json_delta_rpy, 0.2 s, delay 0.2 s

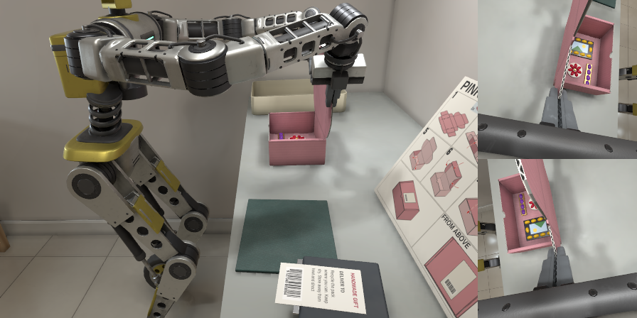R 581 -142 970, -1 47 -88, 100 0 -1, 2. L 583 171 950, -1 -58 -82, -100 0 2, 2. Base. Camera 424 -977 1230, -8 89 -44, 100 6 -6

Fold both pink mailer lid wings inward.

{"right": {"position": {"x": -7.3, "y": 1.2, "z": -0.6}, "rotation": {"roll": -0.1, "pitch": 0.1, "yaw": -10.0}, "grip": 0.00}, "left": {"position": {"x": -9.8, "y": -1.7, "z": 0.1}, "rotation": {"roll": 0.1, "pitch": 0.1, "yaw": 10.0}, "grip": 0.00}}
